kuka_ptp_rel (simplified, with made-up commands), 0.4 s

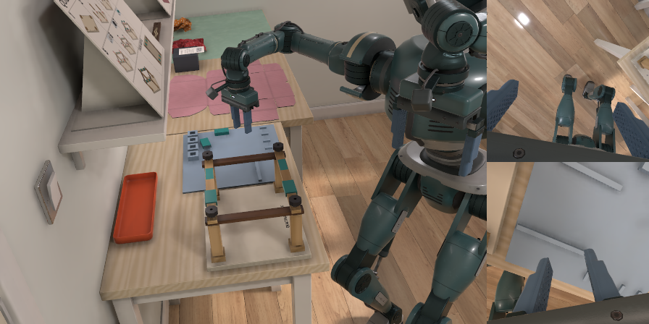R joints 86 98 -78 119 95 -97 20, 312 -447 146, 0 1 -100, 3 -100 -1, 38. L joints 144 33 -119 78 -48 104 -141, 449 214 398, 0 0 -100, 0 -100 0, 110. Torso joints 333. Base. Camera 1086 547 840, -51 -66 -55, -76 65 -8

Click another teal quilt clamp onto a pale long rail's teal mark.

R: PTP_REL {A1 -1.55, A2 9.01, A3 -6.05, A4 -8.25, A5 -3.08, A6 6.57, A7 -2.83}
L: PTP_REL {A1 -0.01, A2 0.08, A3 -0.02, A4 0.19, A5 -0.03, A6 -0.12, A7 0.07}
SET_torso({t1 0.9})
